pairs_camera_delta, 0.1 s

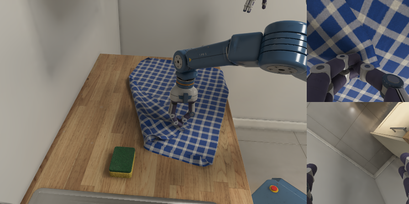R 524 -483 1367, -6 84 54, -79 30 -54, 126, tips 0 -75 146, 12 74 147, -12 74 147. L 97 71 953, -4 86 51, 100 1 7, 0, tips 0 0 144, 12 -4 146, -12 -2 146. Camera 646, 2 -80 -60

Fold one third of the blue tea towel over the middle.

R: position x=+0 y=+0 z=+0 thumb thumb_x=+0 thumb_y=+0 thumb_z=+0 index index_x=+0 index_y=+0 index_z=+0 middle middle_x=+0 middle_y=+0 middle_z=+0 | L: position x=-8 y=-15 z=-12 rotation rx=+0.0 ry=+0.0 rz=+0.1 grip=+1 thumb thumb_x=+0 thumb_y=-7 thumb_z=-4 index index_x=+0 index_y=+5 index_z=-3 middle middle_x=+0 middle_y=+6 middle_z=-3
